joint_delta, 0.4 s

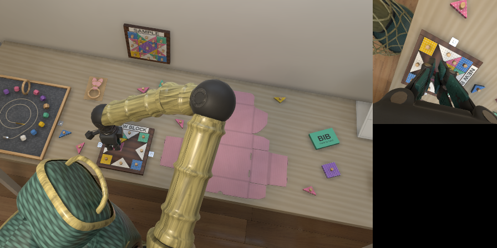R joints 125 -6 60 118 -67 -48 -15, 436 221 887, 0 -1 -100, 86 51 0, 10. Torso joints 606. Base. Camera 22 -312 2251, 42 22 -88, 51 -86 3

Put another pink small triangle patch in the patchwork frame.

R475444492476471524503496 B500500500
